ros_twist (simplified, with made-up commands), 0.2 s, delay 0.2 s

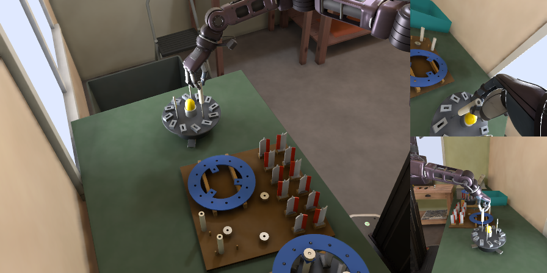R 540 -457 1076, -1 6 -100, 96 27 1, 6, tips 12 28 105, 20 47 106, 5 48 105, -8 36 47, -19 35 43. Base. Camera 783 462 1853, -17 -66 -73, -94 34 -9

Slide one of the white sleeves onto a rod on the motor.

twist: {linear: {x: 0.000, y: -0.001, z: -0.127}, angular: {x: 0.00, y: 0.00, z: 0.00}}
gripper: {position: 0.000}
thumb: {thumb_x: 0.000, thumb_y: 0.000, thumb_z: 0.000}
index: {index_x: 0.000, index_y: 0.000, index_z: 0.000}
middle: {middle_x: 0.000, middle_y: 0.000, middle_z: 0.000}
ring: {ring_x: 0.000, ring_y: 0.000, ring_z: 0.000}
little: {little_x: 0.000, little_y: 0.000, little_z: 0.000}
cmd_vel: {linear: {x: 0.000, y: 0.000}, angular: {z: 0.00}}
